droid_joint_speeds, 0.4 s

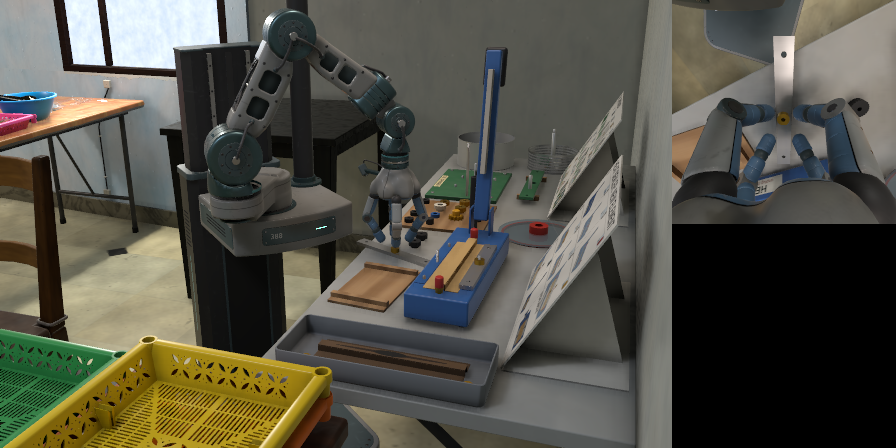R joints 40 -116 21 116 0 43 14, 273 230 48, 0 0 -100, 48 88 0, 42, tips 0 -30 158, 30 0 158, 0 31 158, -30 0 158. Torso joints 532. Base. Camera 1571 -578 613, -84 43 -33, 46 89 -2

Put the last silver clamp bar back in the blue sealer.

[-0.01, 0.01, 0.16, 0.04, 0.00, -0.20, 0.00, 0.74, 0.000, 0.000, 0.000, 0.000, 0.000, 0.000, 0.000, 0.000, 0.000, 0.000, 0.000, 0.000, 0.000, 0.000, 0.000, 0.000]
